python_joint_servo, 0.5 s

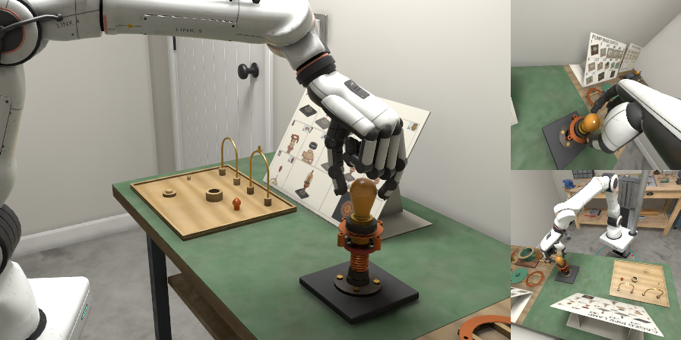R joints -5 11 85 -43 66 29, 698 -1 205, -1 1 -100, 85 -53 -1, 28, tips 13 33 177, 31 100 178, 9 63 98, -14 59 88, -30 58 79. Torso joints 364. Camera 477 -853 554, 5 94 -35, 100 -6 -1
arm.servo_j([-0.093, 0.189, 1.491, -0.755, 1.147, 0.499])
arm.gripper.move(0.028)
arm.move_thumb(0.013, 0.033, 0.177)
arm.move_index(0.031, 0.100, 0.178)
arm.move_middle(0.009, 0.063, 0.098)
arm.move_ring(-0.014, 0.059, 0.088)
arm.move_little(-0.030, 0.058, 0.079)
torso.move(0.364)

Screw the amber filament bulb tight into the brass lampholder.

arm.gripper.move(0.000)
arm.move_thumb(0.002, 0.053, 0.176)
arm.move_index(0.041, 0.080, 0.177)
arm.move_middle(0.009, 0.063, 0.097)
